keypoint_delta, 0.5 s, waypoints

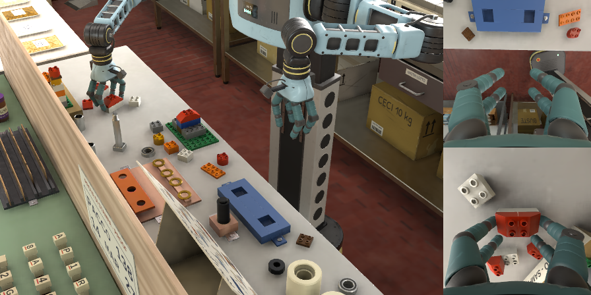R -375 876 1538, 0 100 0, -59 0 -81, 59, tips 18 -36 131, 19 39 131, -19 32 131, -19 -33 131. L 154 704 1103, 0 100 0, -50 0 87, 40, tips 19 28 131, 19 -28 131, -19 -28 131, -19 28 131. Base. Camera 899, -1 57 82, 100 2 0

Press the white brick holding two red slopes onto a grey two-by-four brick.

R501488499489499485510499514t500531493i500457486m500468491r500532491 L500500500502500496497500503i500500500m500500500r500500499 B500500500
